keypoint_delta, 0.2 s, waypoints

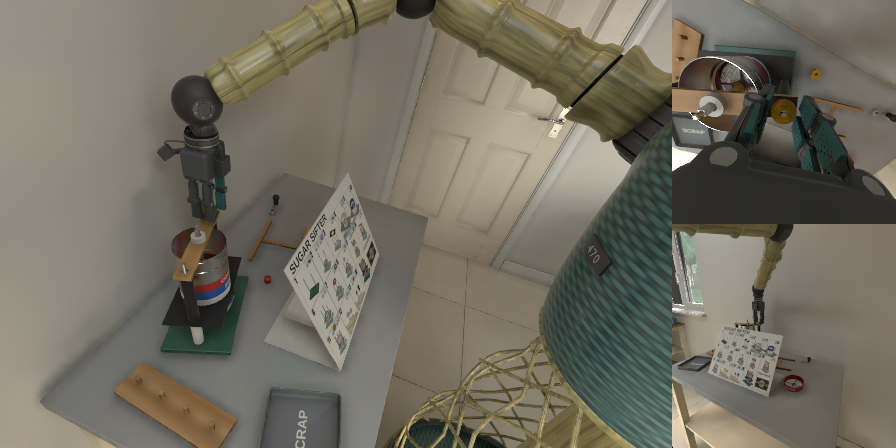R -221 457 603, -1 100 -1, 20 1 98, 35. Base. Camera 720, 8 61 79, 99 -14 0

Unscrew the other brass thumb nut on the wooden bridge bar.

R500498499477501511523501490 B500500500
